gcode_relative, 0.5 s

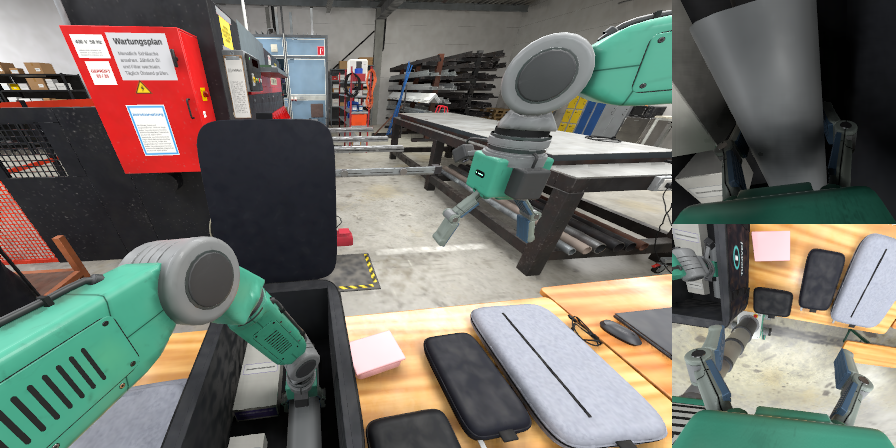R 427 -259 1313, 0 0 -100, 0 -100 0, 116. L 455 50 794, 0 0 -100, 3 -100 0, 79. Base. Camera 135 -10 1519, 87 -6 -49, -7 -100 0

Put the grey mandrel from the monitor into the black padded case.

T2 G91 G1 X-0.2 Y-0.4 Z0.6 A0.0 B0.0 C0.0 S101.7
